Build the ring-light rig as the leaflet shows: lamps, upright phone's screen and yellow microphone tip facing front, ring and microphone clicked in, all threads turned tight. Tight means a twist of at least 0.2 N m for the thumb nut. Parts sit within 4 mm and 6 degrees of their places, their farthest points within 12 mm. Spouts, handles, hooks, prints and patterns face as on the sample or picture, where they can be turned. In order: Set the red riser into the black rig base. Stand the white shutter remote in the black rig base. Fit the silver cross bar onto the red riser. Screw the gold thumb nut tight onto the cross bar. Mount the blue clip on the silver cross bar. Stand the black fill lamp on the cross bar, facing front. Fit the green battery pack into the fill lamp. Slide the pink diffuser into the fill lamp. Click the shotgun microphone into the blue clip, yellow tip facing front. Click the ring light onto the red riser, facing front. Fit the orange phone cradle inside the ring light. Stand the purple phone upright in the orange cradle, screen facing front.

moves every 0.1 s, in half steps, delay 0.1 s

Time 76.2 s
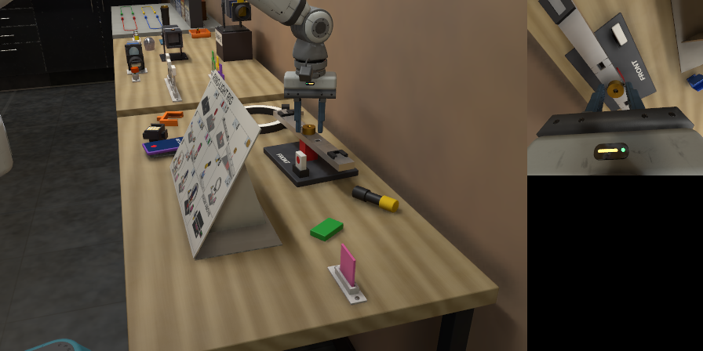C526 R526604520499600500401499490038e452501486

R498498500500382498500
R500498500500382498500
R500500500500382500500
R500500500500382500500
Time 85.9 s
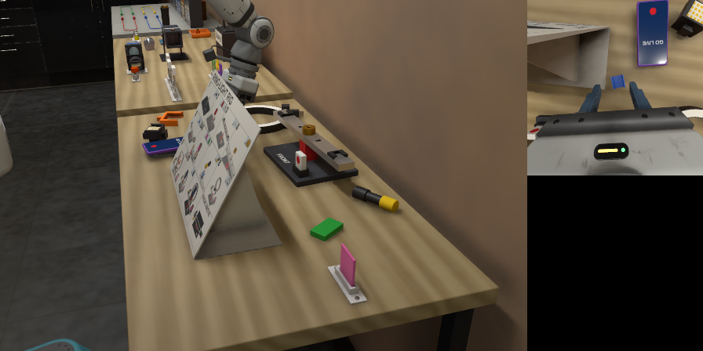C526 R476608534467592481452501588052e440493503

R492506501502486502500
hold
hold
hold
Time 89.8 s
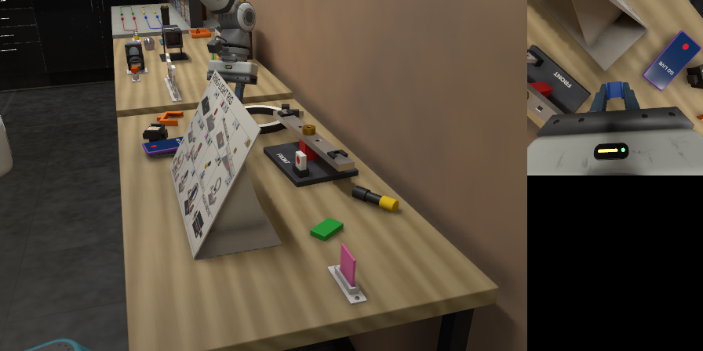C526 R481602540490594467405501532027e432489510

R520486515506460499500
R520488513506460499500
R522488514504458501500
R522488512504458501500
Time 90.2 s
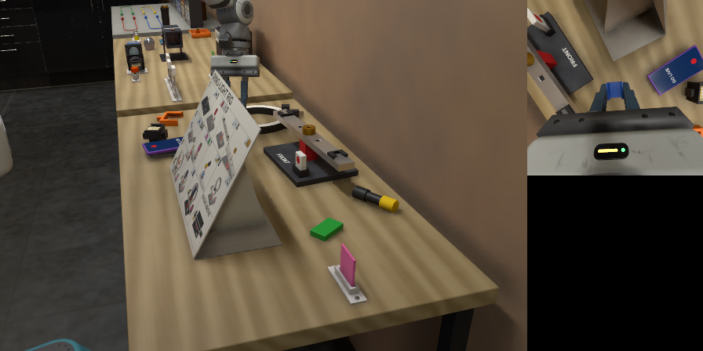C526 R485599543499595469400500504027e431487510

R524488512504460499500
R524490512504460499500
R524490512504460501500
R524490512502460500500
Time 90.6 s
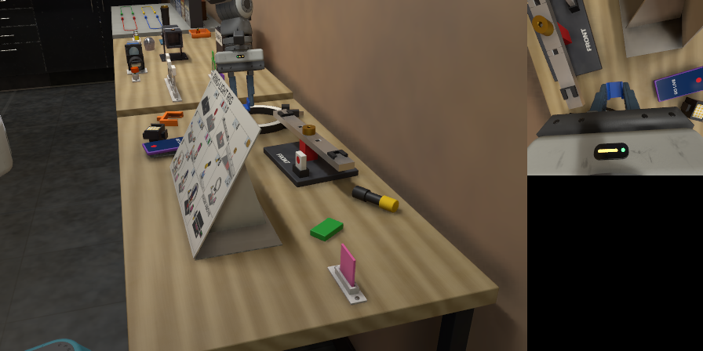C526 R490597545508596473403501474027e431486510

R524488512502460498500
R522488512502460498500
R522488512502460498500
R524490512502460498500
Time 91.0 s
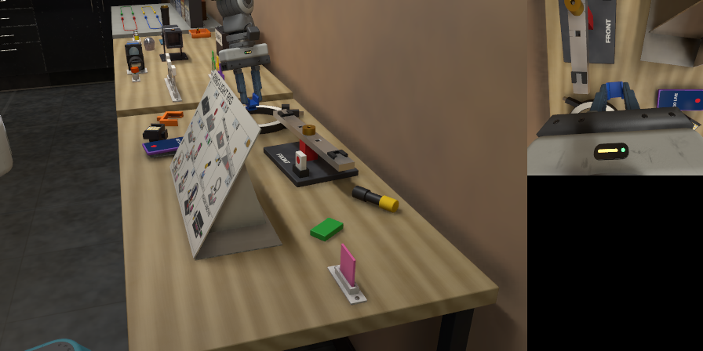C526 R495595548515596478415501448027e431485509

R524490512502458498500
R522490514502458498500
R520492513501460496500
R522492514501460496500
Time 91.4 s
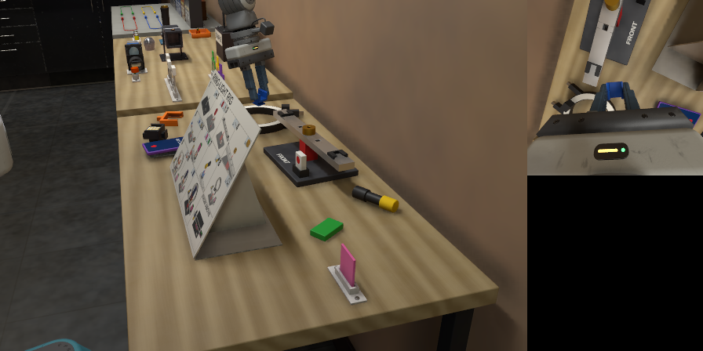C526 R500593551522596485434503425027e431483508

R522492514501460496500
R522492514501460496500
R520496513501460496500
R522498514499460496500
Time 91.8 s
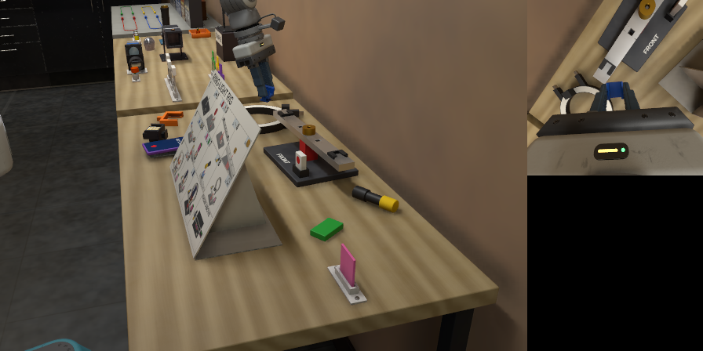C526 R504592553528596492458505409027e431483507

R522498512499460496500
R520500511499460494500
R519502511499460494500
R519504511499460494500
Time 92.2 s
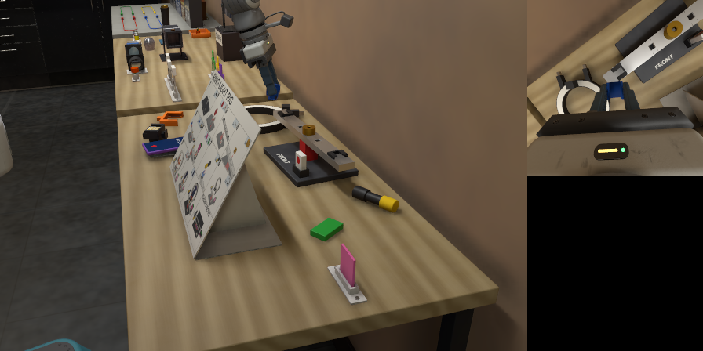C526 R509592556532595500486505401027e433483506

R517504511497460493500
R513506510497460491500
R509508509497460491500
R507512507497462493500
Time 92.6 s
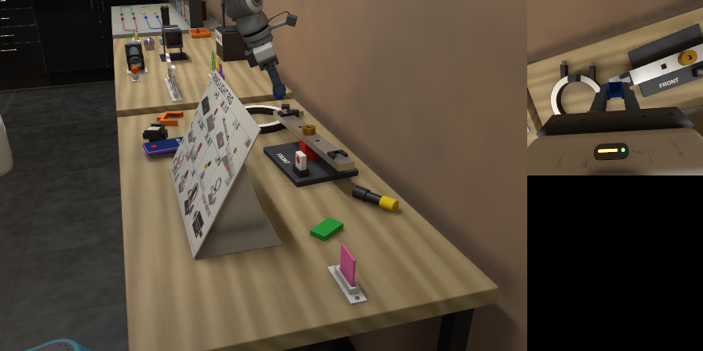C526 R512593558536593508515503401027e434484505

R506522503497470495500
R502530500497478495500
R500524500
hold
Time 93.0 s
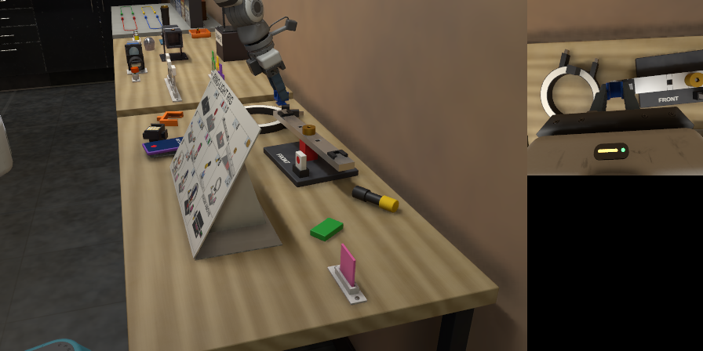C526 R513598559537592513534500406027e435486505

hold
hold
hold
R498506500
R498514498500498500500
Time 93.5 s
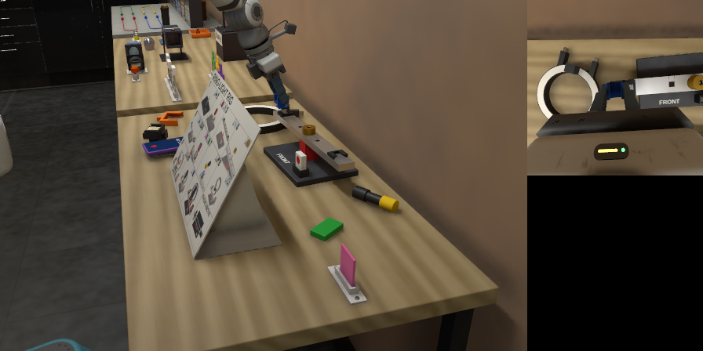C526 R513599559537592513534500406027e435487505

R501516494
R504510488
R504504485
R507502481
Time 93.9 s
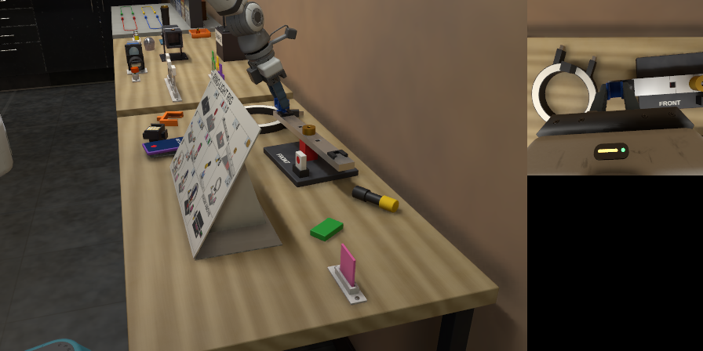C526 R513601557537592514535500406027e436488504

R510502475
R511500467
R508500473
hold
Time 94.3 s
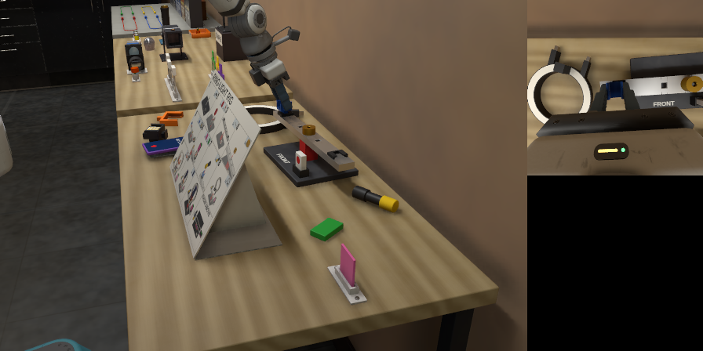C526 R515601553537592515535501406027e437486502

hold
hold
R501502496498500500515
hold
hold
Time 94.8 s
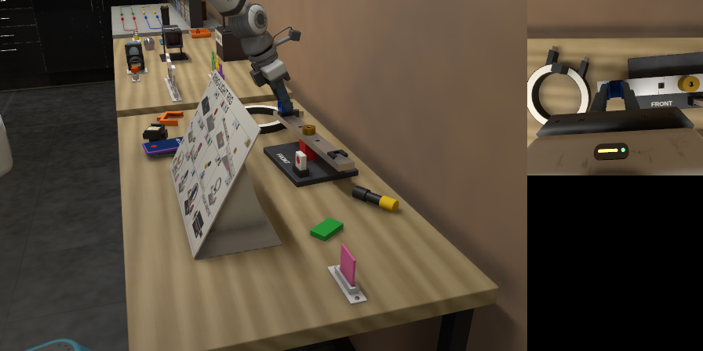C526 R515601553537592514535501406027e437486502

hold
hold
hold
hold
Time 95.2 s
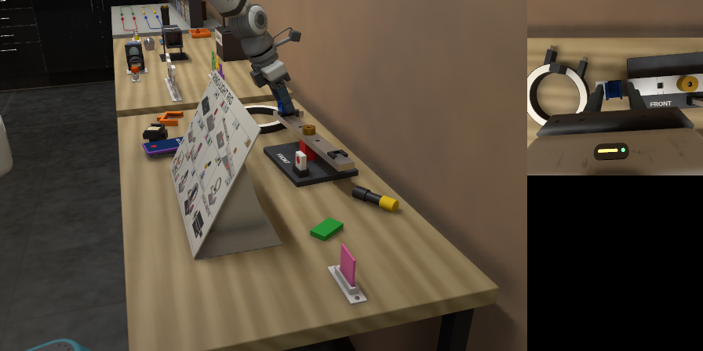C526 R515602552537592514535500406042e437486502

hold
R492480497
R483462495500502500525
R466446495496508497500
R448448496490514496500
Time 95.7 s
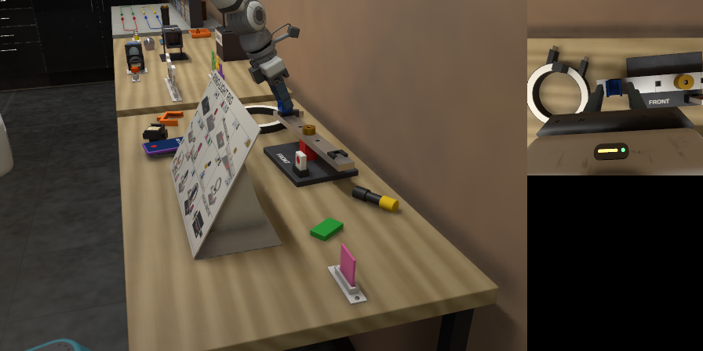C526 R513597551537592513534500406044e434480501

R422466504485520492500
R401490511481524489500
R392510517482526485500
R394516520487524480500
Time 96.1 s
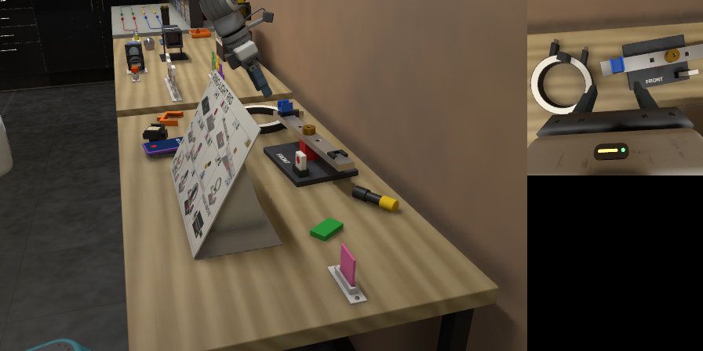C526 R496591552544590497520487403067e422473509

R394522518490522476500
R394524518494520475500
R394526516496518471500
R395526512499516467500
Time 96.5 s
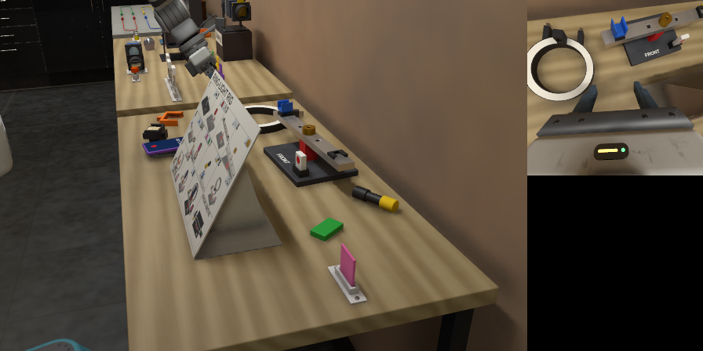C526 R474596556557580484503479402067e409474520

R395526510502512464500
R397526508506510462500
R400524506510508463500
R402524505512506463500
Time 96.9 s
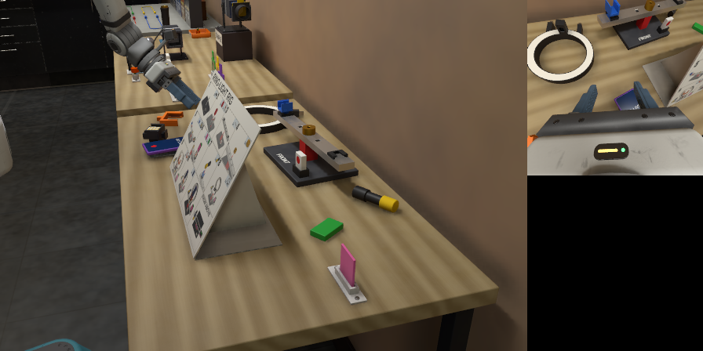C526 R453601558575563481490482402067e393482532

R407526501514502464500
R413526500516500464500
R429524499513498470500
R448518498510498477500
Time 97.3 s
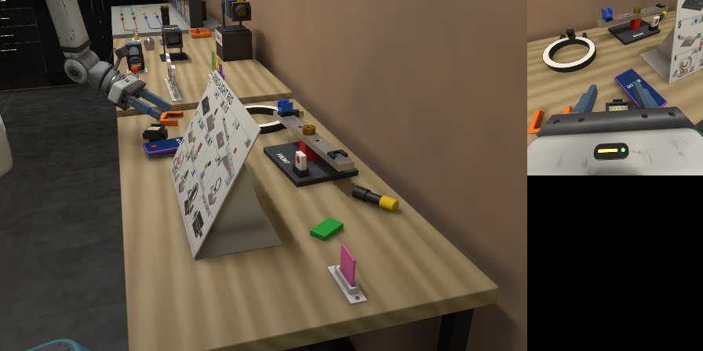C526 R434606559589544485486496401067e376493540

R474512500506498489500
R490504498
hold
hold
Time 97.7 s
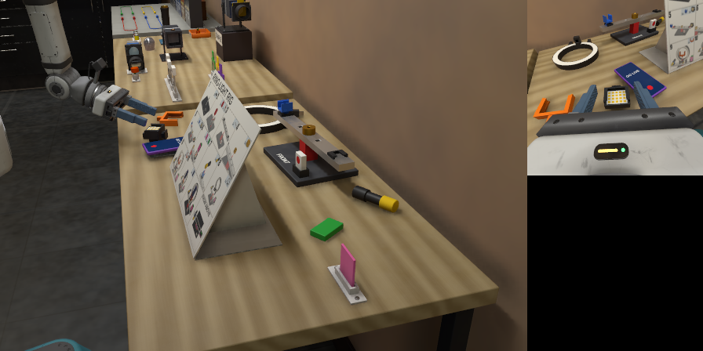C526 R429608558592537488487500401067e373496542

R508514499
R514530498500502500500
R517544497
R514544498
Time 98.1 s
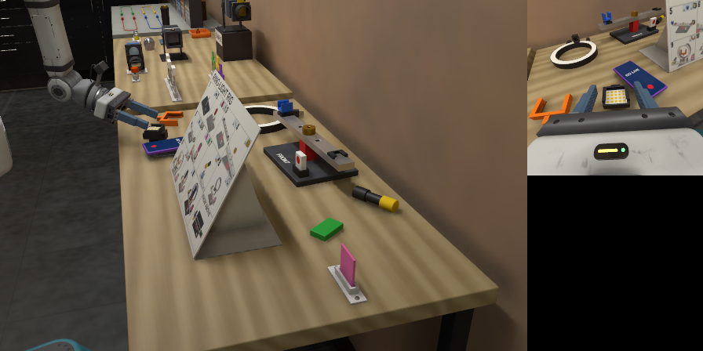C526 R431612558592537487486500401067e375501543

R511538498
R508528499
R504514499
R502504500
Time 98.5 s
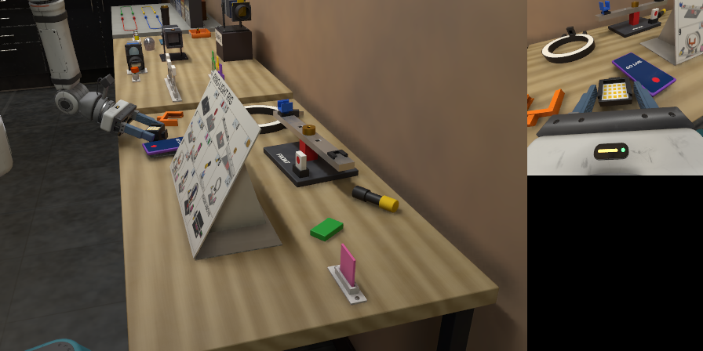C526 R433619558592537487486500401067e376507544

hold
hold
R500498500500500500460
R500498500500500500460
R500500500500500500460
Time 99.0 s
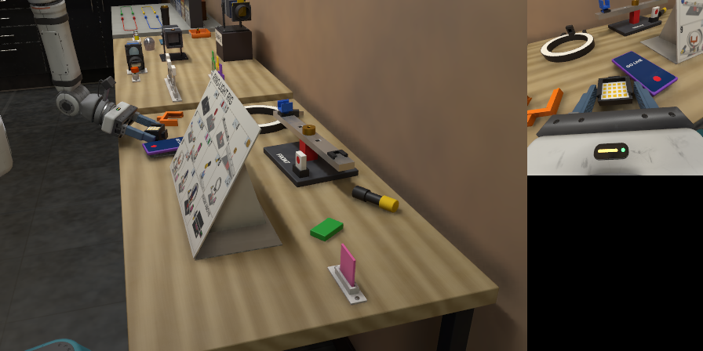C526 R433619558592537487486500401059e376507544

R500500500500500500460
R500500500500500500490
R500500500500500500490
R500500500500500500490
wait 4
R500480500
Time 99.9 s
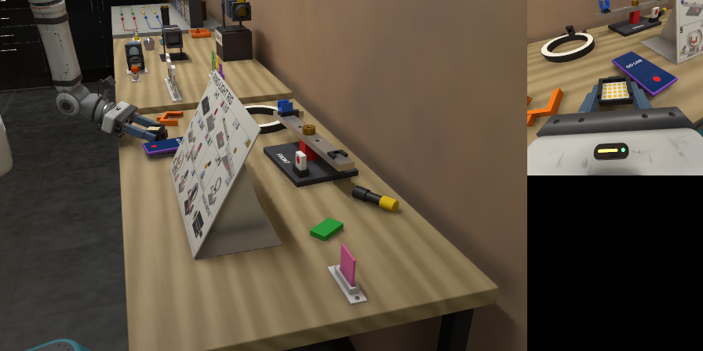C526 R433619558592537487486500401054e376507544

R502460500500502500500
R511446498506508501500
R521446493512516502500
R534452491518524503500
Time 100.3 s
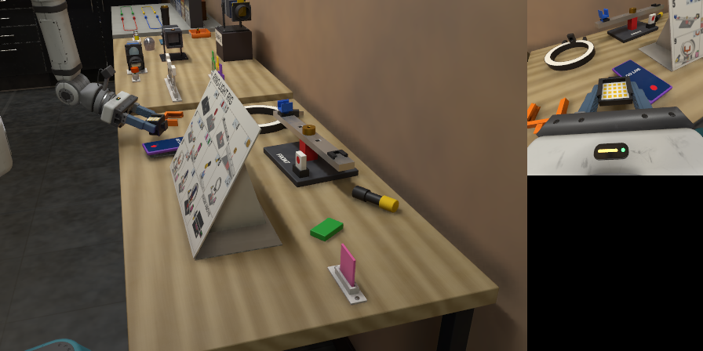C526 R435610557591539484481504402054e378498542

R543460486519530505500
R547466483521534505500
R551470482521534505500
R554474480521532505500
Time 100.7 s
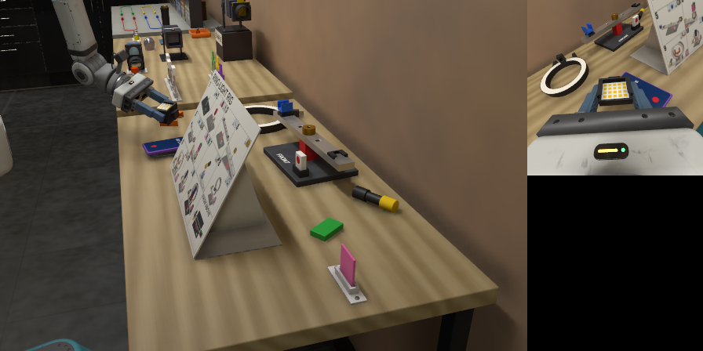C526 R445603554584545470459517410054e387490537

R554478478521532505500
R554482476521532505500
R556484477521532505500
R556484477521532505500
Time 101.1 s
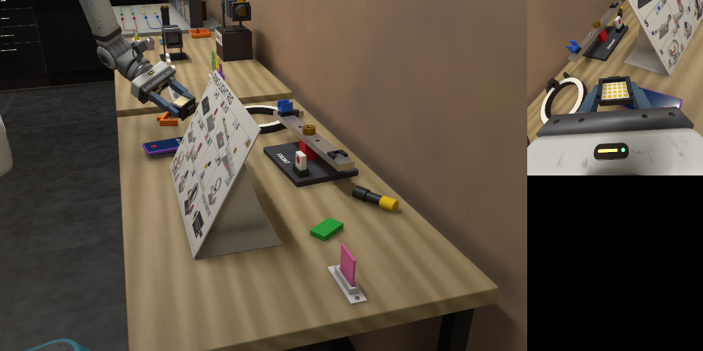C526 R456599550574554459439527426054e397485532

R556484477521534505500
R557486475522534503500
R557488475522532503500
R557486475524530504500
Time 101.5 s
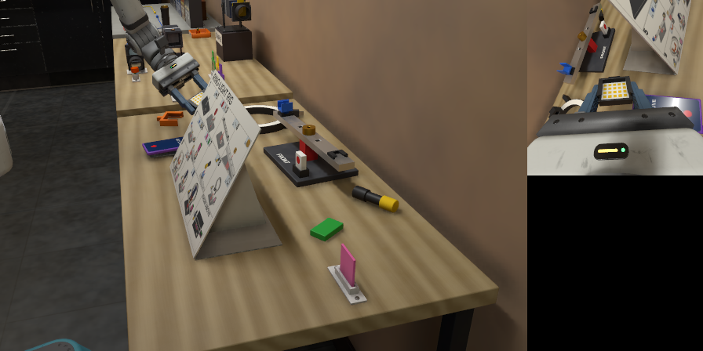C526 R468596545561563452423535447054e407482526

R556486477524532504500
R557486475524532504500
R557490475522532503500
R555488472524530502500
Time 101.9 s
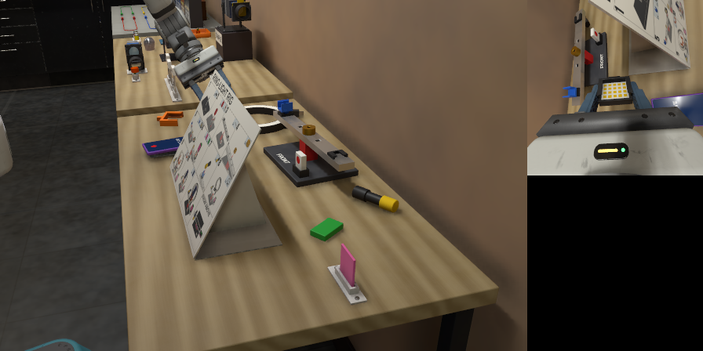C526 R479594539548573451412540473054e416480519

R555488472524530502500
R555488470524530502500
R558488469524530502500
R558488465526530502500
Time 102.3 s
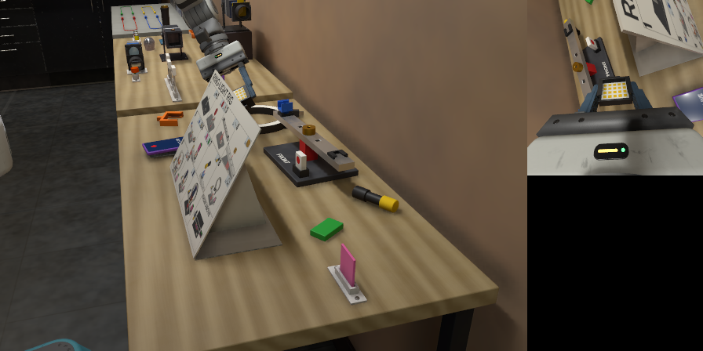C526 R491592533537582455409541500054e424479511

R559488463526530502500
R557490458526530502500
R558490456526530500500
R556490452527528498500
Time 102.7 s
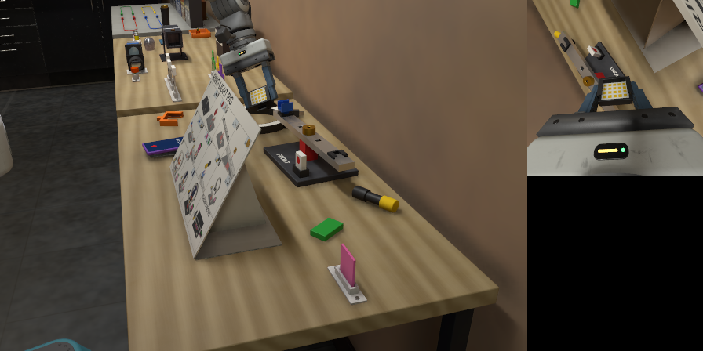C526 R503590525527590465411537527054e432477501

R554490450527528498500
R553492450529528498500
R553492448529528498500
R553494444529528496500
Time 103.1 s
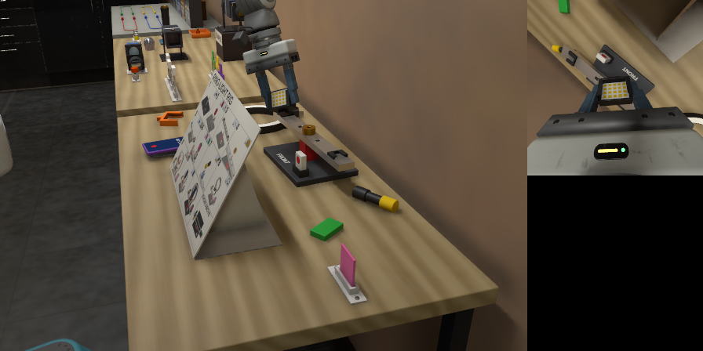C526 R514588515522595478419530551054e438475490

R552496441527528496500
R550496439527526494500
R548496439528526492500
R546500438528528492500
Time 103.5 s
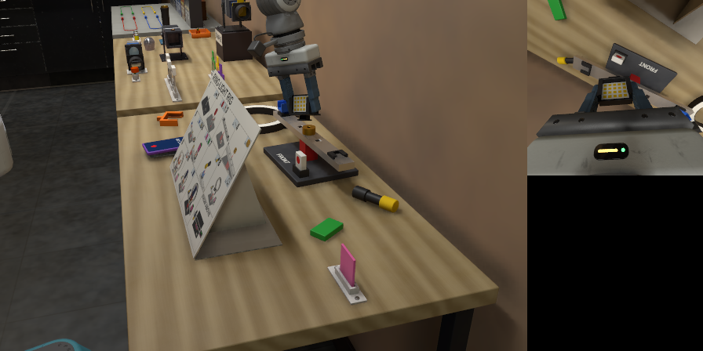C526 R525588503523597493432521571054e443474479

R544504438528528492500
R545508436526528490500
R543510436524528490500
R540516439524530490500
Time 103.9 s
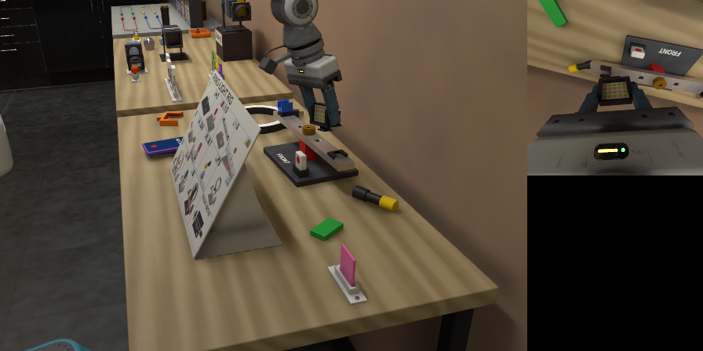C526 R534589490529596506450510586054e447474468

R537526445522530491500
R529536458517522493500
R518540475511514496500
R508528487
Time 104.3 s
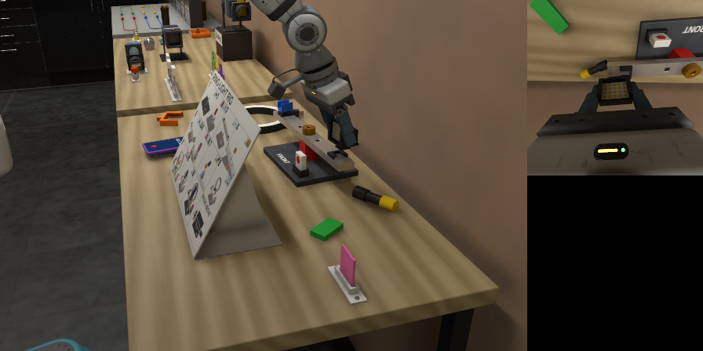C526 R540596481535593513465500594054e452479462

hold
hold
hold
hold
hold
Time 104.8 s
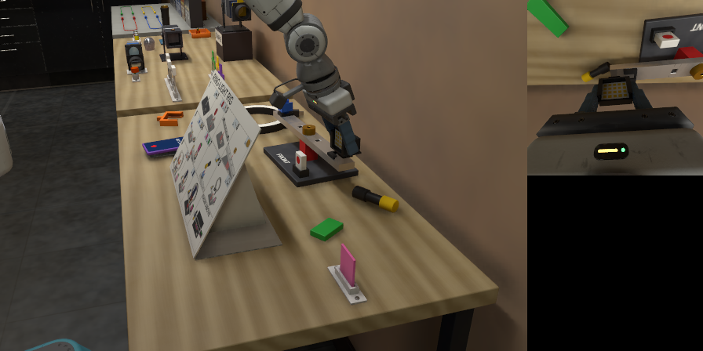C526 R541598480535593513465500594054e452480461

R498506502
R499512504502502500500
R499514506
R497512508
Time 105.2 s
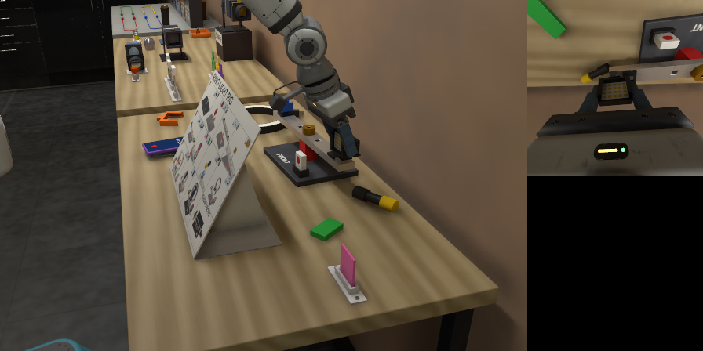C526 R540600481535593513466499594054e453482462

R494508509
R494504513
R496500515
R493500517
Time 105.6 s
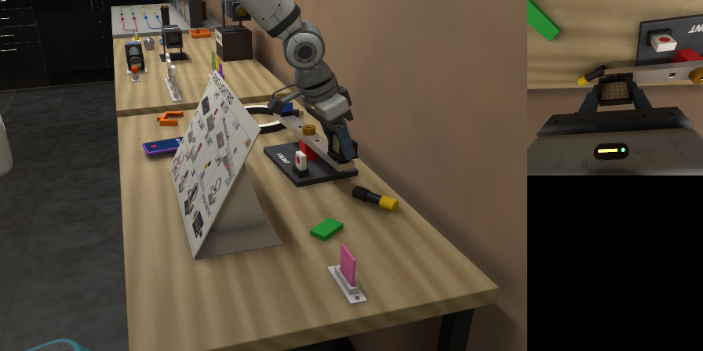C526 R540601483535593513466500594054e453482463

R490500523
R489498529
R492498523
hold
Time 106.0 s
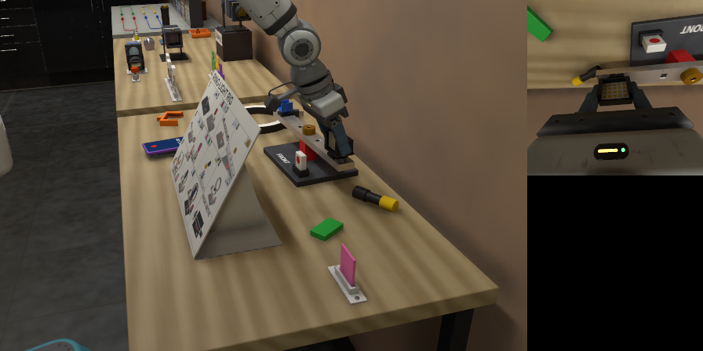C526 R538601487535593512466500594054e452482466

hold
R497500506502498502514
hold
hold
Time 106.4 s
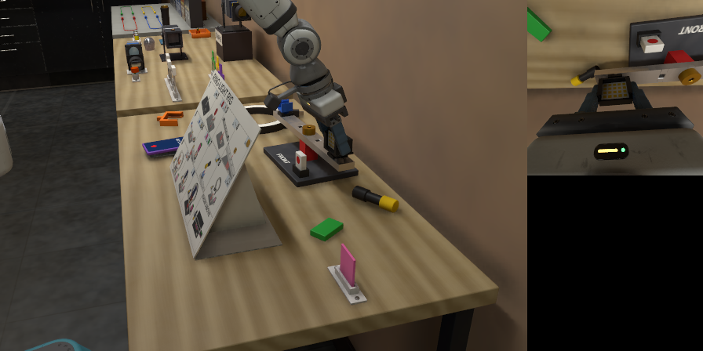C526 R538601488535593513465500594061e452482466

R500498500
hold
hold
hold
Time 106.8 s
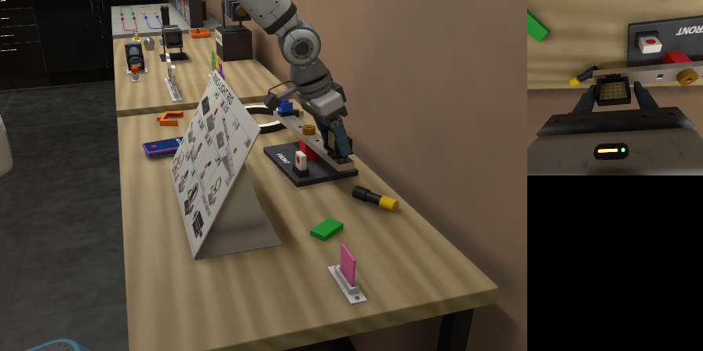C526 R538601488534593513465499594068e452482466

R494482497
R485460494500502500490
R475436490504504501500
R472430487506508503500
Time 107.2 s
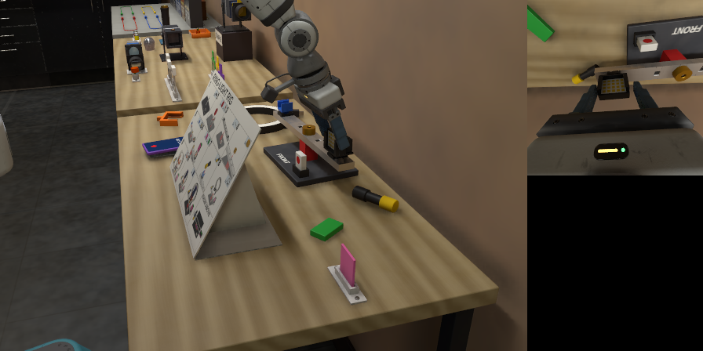C526 R535594487535593514467499594058e449475465

R478446484511518506500
R486470484517528511500
R493488479520532513500
R496492475522532516500
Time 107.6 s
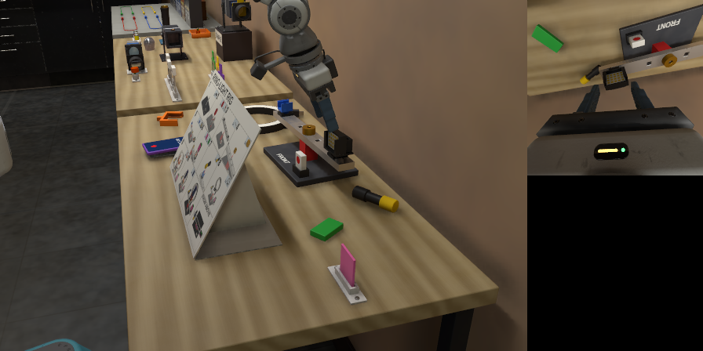C526 R532586484531593518484487598058e445469461

R494494471522532516500
R497496469522532516500
R499502469520532515500
R499504467522532516500
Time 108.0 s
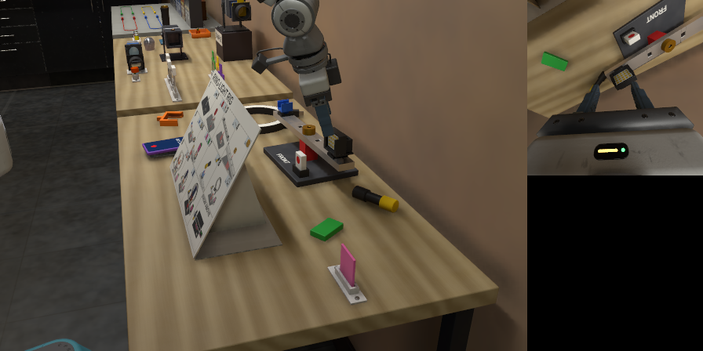C526 R531585477526593525509472595058e446469455

R501506468522532516500
R503508466522530516500
R503512468522530514500
R503512468522530514500
